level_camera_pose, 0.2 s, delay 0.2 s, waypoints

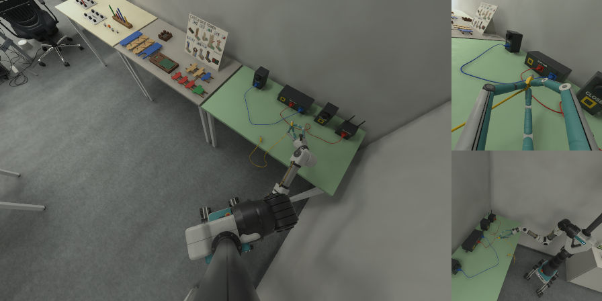R 455 993 605, -5 32 94, 97 23 -3, 9, tips 0 -7 198, 13 8 200, -6 8 199. Base. Camera 1099, 0 92 40, 100 0 0
R614748401495532594597523497009t500500500i500500500m500500500 B500500500

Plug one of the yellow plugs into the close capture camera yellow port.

R641751402503523597575564483000t500506498i501500500m507492497
